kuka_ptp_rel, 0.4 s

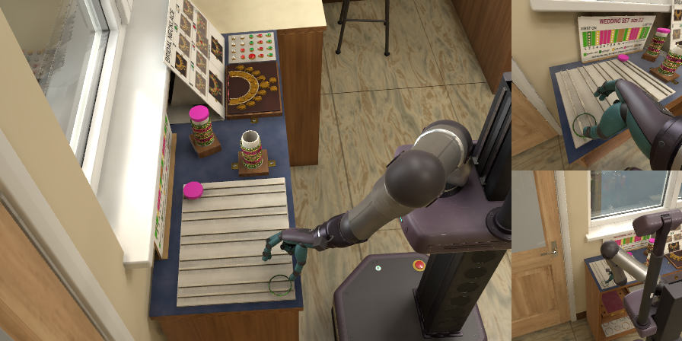R joints -58 54 -26 135 31 -43 72, 447 132 69, 44 37 -82, 72 -69 8, 68, tips 15 5 125, 23 89 125, 6 88 125, -10 40 66, -21 39 60. Torso joints 766. Base. Camera 451 798 1297, 3 -62 -78, -100 3 -6

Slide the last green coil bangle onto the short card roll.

PTP_REL {A1 -1.59, A2 2.22, A3 0.76, A4 -1.57, A5 2.50, A6 0.23, A7 0.25}
GRIP(68.4)
